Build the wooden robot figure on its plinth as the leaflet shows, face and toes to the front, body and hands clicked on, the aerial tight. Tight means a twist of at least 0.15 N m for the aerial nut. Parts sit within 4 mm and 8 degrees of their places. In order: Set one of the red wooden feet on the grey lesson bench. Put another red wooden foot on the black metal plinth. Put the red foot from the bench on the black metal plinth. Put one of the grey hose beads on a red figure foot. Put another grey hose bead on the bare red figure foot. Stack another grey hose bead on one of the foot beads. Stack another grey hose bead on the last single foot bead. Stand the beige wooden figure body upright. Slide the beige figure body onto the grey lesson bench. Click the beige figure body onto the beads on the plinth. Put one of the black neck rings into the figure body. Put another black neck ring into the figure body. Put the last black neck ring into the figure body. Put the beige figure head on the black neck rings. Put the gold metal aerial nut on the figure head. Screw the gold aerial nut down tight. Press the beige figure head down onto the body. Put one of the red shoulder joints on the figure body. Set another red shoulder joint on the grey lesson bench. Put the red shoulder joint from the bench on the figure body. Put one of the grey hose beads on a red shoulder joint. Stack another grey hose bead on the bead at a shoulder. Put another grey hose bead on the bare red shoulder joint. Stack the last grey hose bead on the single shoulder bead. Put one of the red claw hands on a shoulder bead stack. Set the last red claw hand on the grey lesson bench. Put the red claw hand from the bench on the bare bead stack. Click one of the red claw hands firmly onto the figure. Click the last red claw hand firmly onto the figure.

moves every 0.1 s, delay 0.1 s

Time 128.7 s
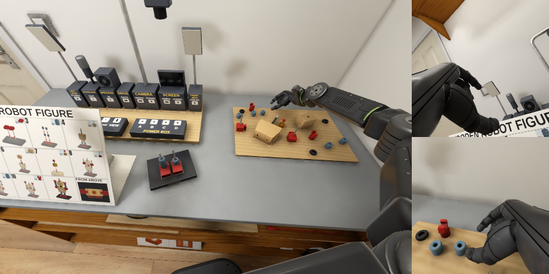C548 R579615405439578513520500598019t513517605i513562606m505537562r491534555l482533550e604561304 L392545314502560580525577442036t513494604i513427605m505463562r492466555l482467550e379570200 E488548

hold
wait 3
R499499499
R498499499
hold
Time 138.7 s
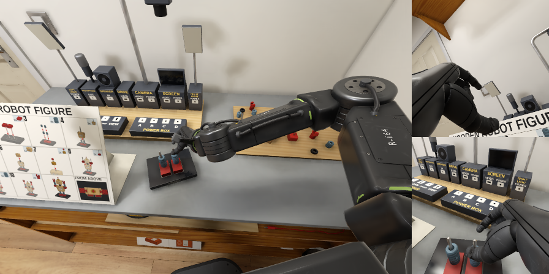C548 R477599334438578497494499600016t513519605i513559606m505536563r492533555l482533550e579550321 L392543314502560580526577442036t513494604i513427605m505463562r492466555l482467550e379570201 E488548

hold
hold
R501499499
hold
hold
R502499499
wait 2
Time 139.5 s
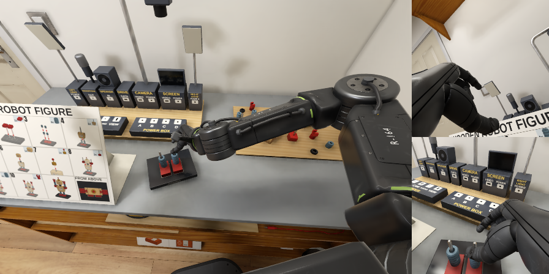C548 R477599334438578497494499600016t513519605i513559606m505536563r492533555l482533550e579550321 L392543314502560580526577442036t513494604i513427605m505463562r492466555l482467550e379570201 E488548

hold
hold
Rt500497500i500504500m500500503r500500501
Rt500488501i500514501m499504519r500498510l500499503
Rt500478500i502522500m497524536r498511535l500500522
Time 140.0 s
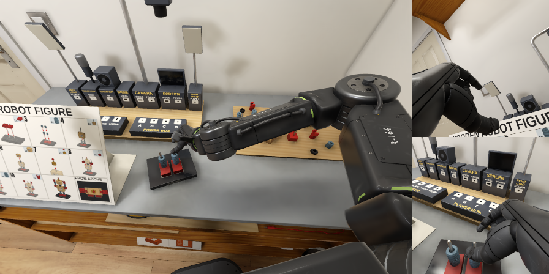C548 R477598334438578498494499600019t513518605i513562606m505536565r492533556l482533550e579550321 L392543314502560580526577442036t513494604i513427605m505463562r492466555l482467550e379570201 E488548

Rt500475498i504524498m498544536r497539545l497520539
Rt500482498i505516498m499544522r497554533l493550533
Rt500490498i503508498m501531506r499545511l492553513
Rm501515500r501520500l496534497
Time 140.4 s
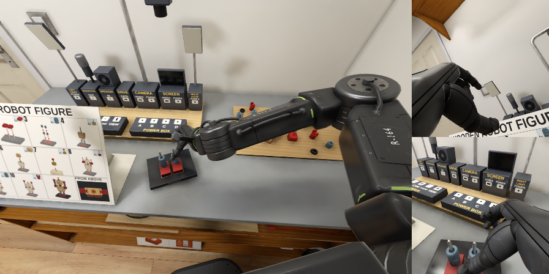C548 R477598334438578497494499600080t512492604i517588604m503580606r489575604l478565592e579550321 L392543314502560580526577442036t513494604i513427605m505463562r492466555l482467550e379570201 E488548

Rr501509499l500513495
Rl501505497
R502498500t500503501i500499500m500496500r500498499l501499501
R508491502500501500500t500508501i500493500m500490500r500490500l501493503
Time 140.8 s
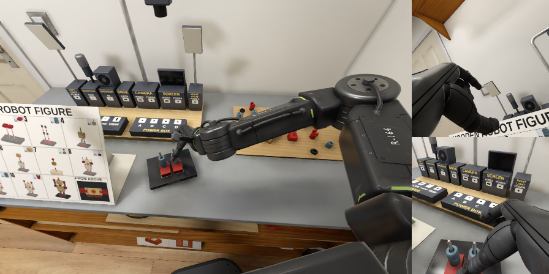C548 R477598334438578498494499600081t512489603i517586605m504589605r490590603l476587586e579550321 L392543314502560580526577442036t513494604i513427605m505463562r492466555l482467550e379570201 E488548

R517484506500503499500t500511501i500491500m500487500r500489500l501490505
R534480514500505498500t500512500i500493499m500487500r500488500l500493503
R549481520500507497500t500510500i500498499m500495500r500496500l500494502e542484478
R560483525500509496500t500505500i500497500m500496500r500496500
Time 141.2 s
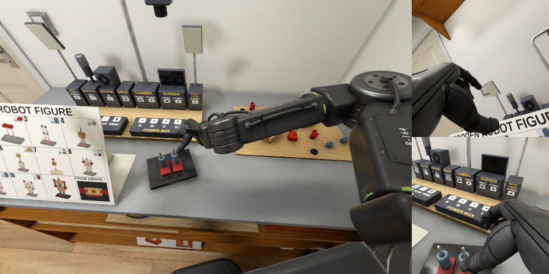C548 R484594337439579500498499600060t513502604i517576606m504574605r490575602l477577591e584547319 L392544314502560580526577442036t513494604i513427605m505463562r492466555l482467550e379570201 E488548

R564484527499510496500t500504500r500498500
R565485528499510495500t500505500i500496500m500497500
R565485528499510495500t500501500i500501500m499500500e543495464
R565485528500510495500t500499500i500499500r500499500e538496464
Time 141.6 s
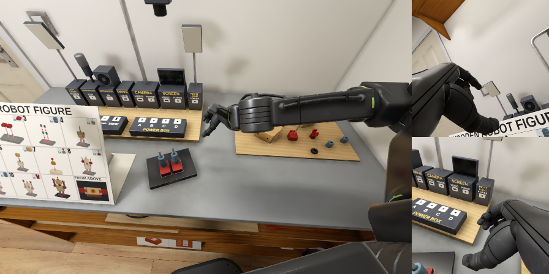C548 R504588346443582505509499600051t513508604i517572605m504572605r490573602l477574591e600543309 L392543314502560580525577442036t513494604i513427605m505463562r492466555l482467550e379570201 E488548

R565485528499510495500e535497464
R565485528499510496500e529500466
R565486528499510496500
R565486528499510496500
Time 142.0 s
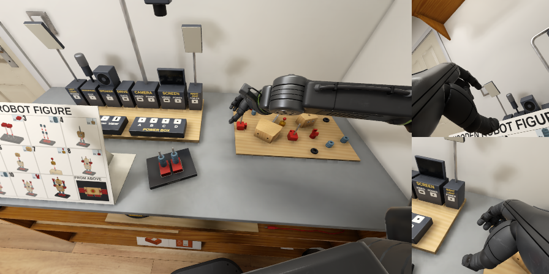C548 R526583356448585511520500598053t512507604i517572606m503573605r490573602l477574591e612542297 L392543314502560580525577442036t513494604i513427605m505463562r492466555l482467550e379569201 E488548

R565485528499510495500
R565485528499510495500
R565487528499510495500
R564497528499510495500
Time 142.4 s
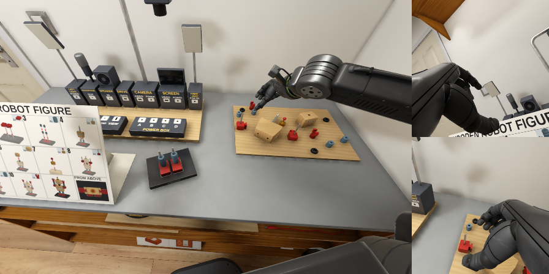C548 R548579365454587515530500595053t512507604i517572606m503573605r490573602l477574591e618544287 L392543314502560580525577442036t513494604i513427605m505463562r492466555l482467550e379569201 E488548

R560509526499510496500
R549530521498510496500
R535545514498510496500e500505500
R520549508
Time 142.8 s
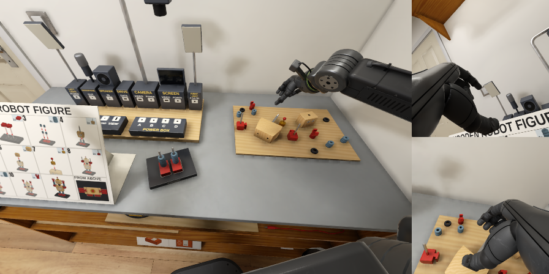C548 R566583374459590518541501591053t512507604i517572606m503573605r490573602l477574591e620546283 L392542314502560580525577442036t513494604i513427605m505463562r492466555l482467550e379569201 E488548

R509541503
R503526500
hold
hold
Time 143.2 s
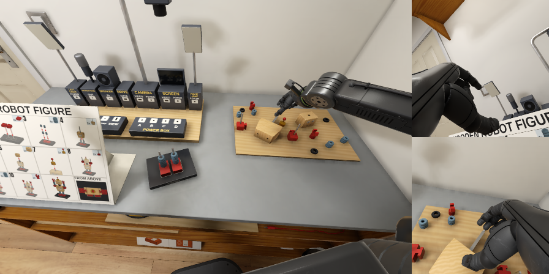C548 R570596375462591519545500589053t512507604i517572606m503573605r490573602l477574591e620548284 L392543314502560580525577442036t513494604i513427605m505463562r492466555l482467550e379569201 E488548

hold
R500500499
hold
Rt500499500i500501500m501499500
Rt500496500i499505500m500490498r500494499l500499501
Rt500491501i497511500m501473484r500477491l502486501
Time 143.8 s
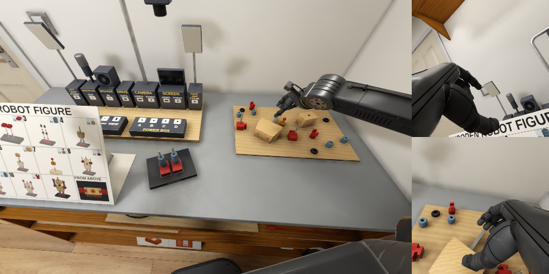C548 R570597375462591519545500589053t512507604i517572606m503573605r490573602l477574591e620548284 L392543314502560580525577442036t513494604i513427605m505463562r492466555l482467550e379569201 E488548

Rt500488500i496512499m501468469r501463471l505464489
Rt501492499i497511498m502477465r502470458l506460469
Rt500492498r501486466l502477461
Ri499503499l501494473
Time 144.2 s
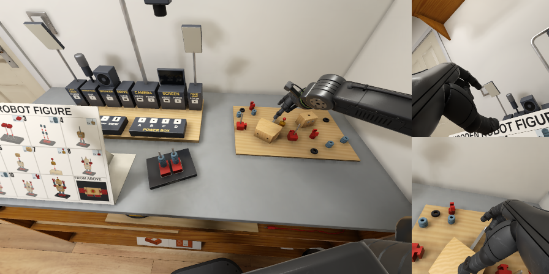C548 R570597375462591519545500589054t512495605i514586605m504539575r491535574l482538580e620548284 L392543314502560580525577442036t513494604i513427605m505463562r492466555l482467550e379569201 E488548

Rm500499495
Rm500500496r500500498
Rl501500498
hold
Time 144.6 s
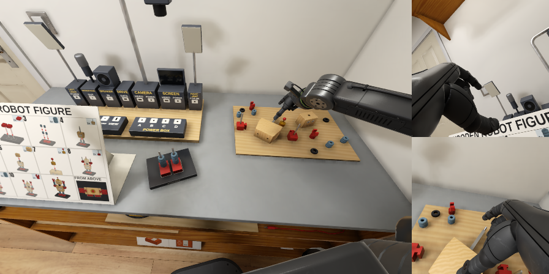C548 R570597375462591519545500589060t512490603i513589604m505536563r491533557l482532553e620548284 L392543314502560580525577442036t513494604i513427605m505463562r492466555l482467550e379569201 E488548

Rr500500499
Rt500505501i500495501l500501498
R501500501500497499500t500511501i500488501
R501502503499492497500t500515501i500484501l500500499
R502504505499486496500t500513500i500486500
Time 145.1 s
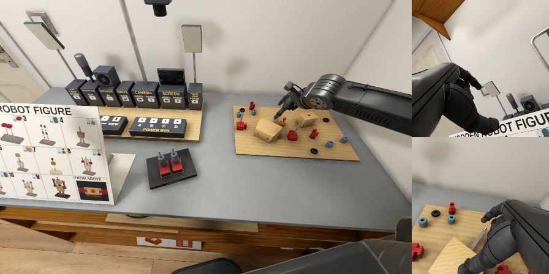C548 R570597376462591518544500590048t512498604i513579605m505537562r491533555l482533550e620548284 L392543314502560580525577442036t513494604i513427605m505463562r492466555l482467550e379569201 E488548

R503505506498481494500t500512500i500487500
R504506507498478493500t500513500i500487500
R505506508499477493500t500512500i500488500
R505506508499477493500t500509500i500495500
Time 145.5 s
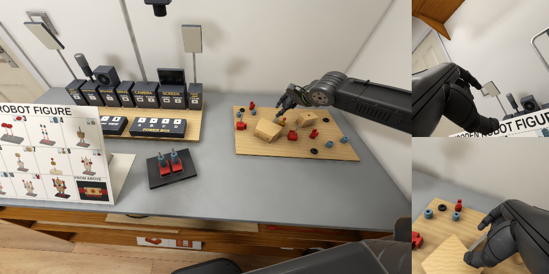C548 R571599378466594508523500597023t512514605i513562605m505537562r491533555l482533550e619548286 L392543314502560580525577442036t513494604i513427605m505463562r492466555l482467550e379569201 E488548

R505506508500477493500t500507500i500496500
R504507508500476492500t500502499i500495499m500500499r500500499l500500499
R504507508501476492500t500499500i500499500m500500501r501500500
R504507508501476492500t500501500i500499500m500500501
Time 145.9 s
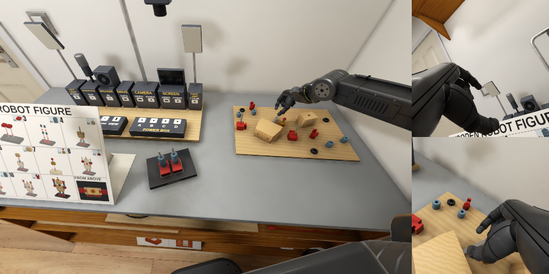C548 R573601380473596499497500600012t512521604i513556605m505537562r491533555l482533550e617548289 L392543314502560580525577442036t513494604i513427605m505463562r492466555l482467550e379570201 E488548

R505507507502477493500t501505499i501497499m500500499r500501499l500500499
R504506507502476493500t500502500i500499500m499500500r499500500l500500501e490500513
R504507507503476493500t500503500i500497500m500500499l501500500e490500513
R504507507503476493500t500499501i499502501m500500501r500500501l501500501
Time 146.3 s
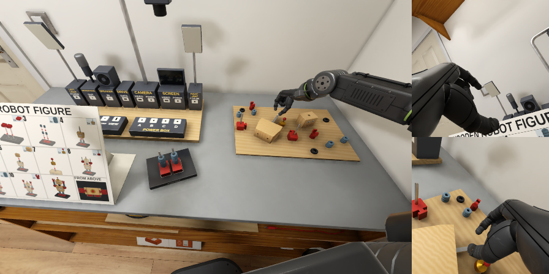C548 R575604383482598494470500595010t513523604i513555605m505536562r491534555l482533550e614548293 L392543314502560580525577442036t513494604i513427605m505463562r492466555l482467550e379569201 E488548

R504507507504477493500
R504507506504477493500t500499500
R504507506505476493500
R504507506505476494500
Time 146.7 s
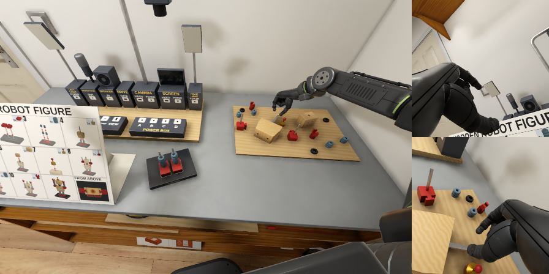C548 R576607385491599494446500584011t513523605i513556605m505536562r492534556l482533550e611549298 L392543314502560580525577442036t513494604i513427605m505463562r492466555l482467550e379570201 E488548

R504507506505477495500
R504506505505480495500
R503504504504483496500
R502502502503489497500
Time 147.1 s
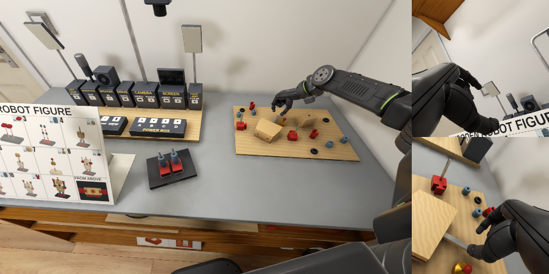C548 R578609388498600498426500568011t513523604i513556605m505536562r492534556l482533550e607552302 L392543314502560580525577442036t513494604i513427605m505463562r492466555l482467550e379570201 E488548

R501501501
hold
hold
hold
R498508497
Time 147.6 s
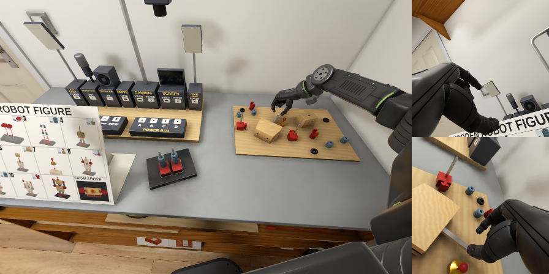C548 R578610388500600500422500562011t513523604i513556605m505536562r492534556l482533550e606553303 L392543314502560580525577442036t513494604i513427605m505463562r492466555l482467550e379570201 E488548

R496517495
R495523494
R496523495
R498520497
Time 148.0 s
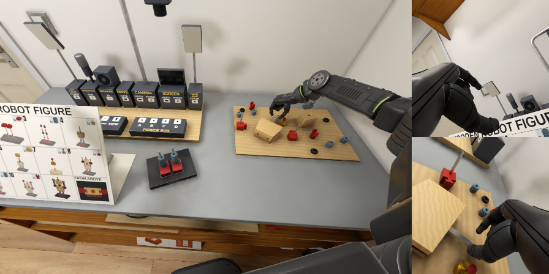C548 R577615387500600500422500562011t513523604i513556605m505536562r492534556l482533550e606555303 L392543314502560580525577442036t513494604i513427605m505463562r492466555l482467550e379570201 E488548

R499517498
R500512499
hold
R500502499
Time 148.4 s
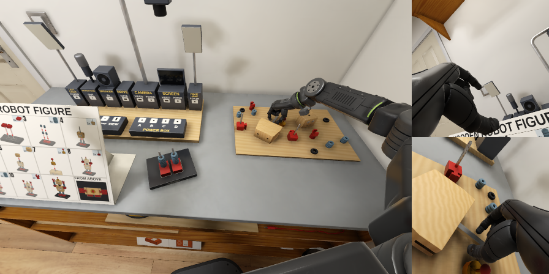C548 R577621387500600500422500562011t513523604i513556605m505536562r492534556l482533550e605558304 L392543314502560580525577442036t513494604i513427605m505463562r492466555l482467550e379570201 E488548

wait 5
R499499499
hold
hold
hold
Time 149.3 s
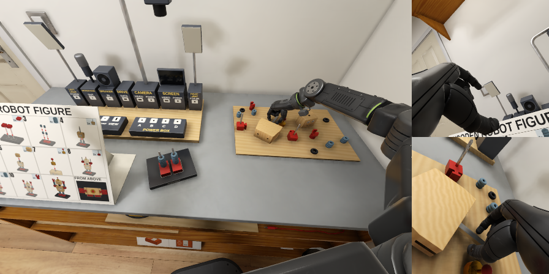C548 R577621387500600500422500562011t513523604i513556605m505536562r492534556l482533550e605558304 L392543314502560580525577442036t513494604i513427605m505463562r492466555l482467550e379570201 E488548

R500498499t500503500i500497500
Rt500505500i500495500
R501498499i501494500
R501498499t500504500i501494500e499496501
R500494498502500498500t500504500i501494500
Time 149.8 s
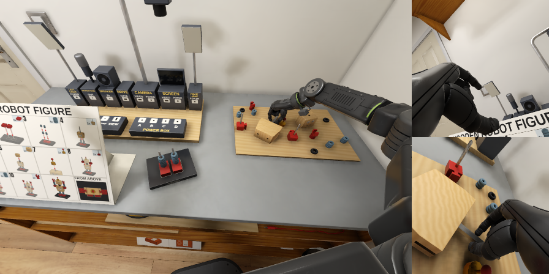C548 R577621387500600500422500562004t513527604i513551606m505536563r492534556l482533550e605558304 L392543314502560580525577442036t513494604i513427605m505463562r492466555l482467550e379570201 E488548

R498490497505500496500t500504500i500494500
R496485495508500495500t500504500i501494500
R496483493510500493500t500503499i500496498
R494480491511500491500t500507497i501492496m500500498r500500498l500500499
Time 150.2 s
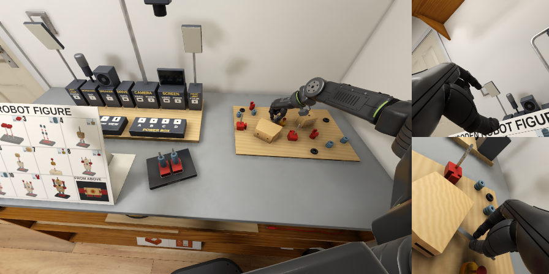C548 R576618386504600506422500562000t513531605i514545606m505537563r492534556l482533550e607555302 L392543314502560580525577442036t513494604i513427605m505463562r492466555l482467550e379570201 E488548

R493478489513500490500t501510497i502490496m500500497l500500498
R491476487514500489500t501510497i502491496r500500497
R489476485515499488500t501510497i502490496m500500497l500500498
R487478483515499488500t501511496i501489495m500500497r500500498l501500498
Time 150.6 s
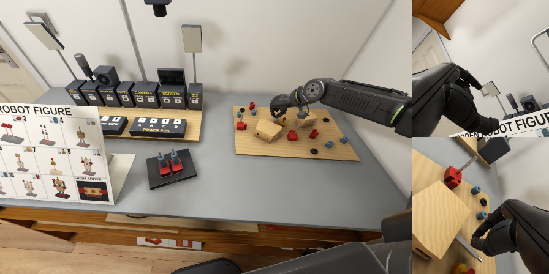C548 R574611384516597520422500562000t513534604i515542605m505537560r492534553l482533548e613551296 L392543314502560580525577442036t513494604i513427605m505463562r492466555l482467550e379570201 E488548

R486479482516499488500t501512496i501487495r500500498
R485481480516500488500t501509497i501490496m500500497r500500498l501501498
R485483479516500488500t501502499i501497499r500500498l500500498
R484485479516500488500t501502499r500501498l500501499
